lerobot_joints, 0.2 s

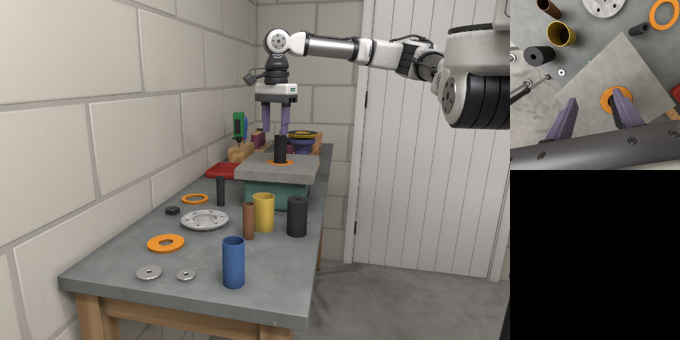R joints 66 101 -82 105 102 -95 -42, 713 -103 238, 0 -1 -100, 99 -13 0, 53. Torso joints 666. Base. Camera 205 700 377, 56 -78 -26, -81 -58 0
{"j1.pos": 65.6, "j2.pos": 101.0, "j3.pos": -81.6, "j4.pos": 104.6, "j5.pos": 102.5, "j6.pos": -95.4, "j7.pos": -42.1, "grip.pos": 49, "t1.pos": 666.4, "forward.pos": 0.0, "left.pos": 0.0, "turn_left.pos": 0.0}

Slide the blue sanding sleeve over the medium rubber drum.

{"j1.pos": 63.1, "j2.pos": 100.6, "j3.pos": -82.0, "j4.pos": 110.9, "j5.pos": 102.7, "j6.pos": -93.6, "j7.pos": -33.6, "grip.pos": 49, "t1.pos": 667.2, "forward.pos": 0.0, "left.pos": 0.0, "turn_left.pos": 0.0}
